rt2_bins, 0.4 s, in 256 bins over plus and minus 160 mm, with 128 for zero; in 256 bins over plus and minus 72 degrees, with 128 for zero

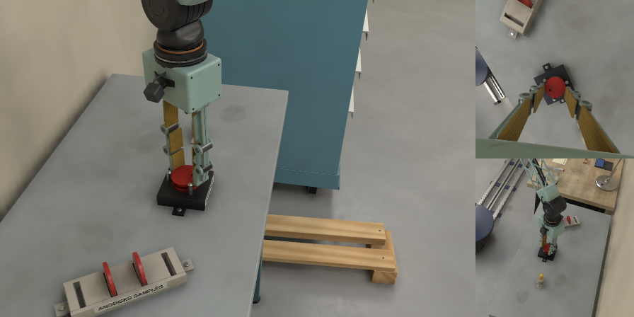R 866 -482 67, -1 0 -100, 84 -55 -1, 56. Camera 646 270 700, 12 -78 -62, -99 -17 1

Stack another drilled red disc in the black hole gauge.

0 128 128 121 128 128 128 182
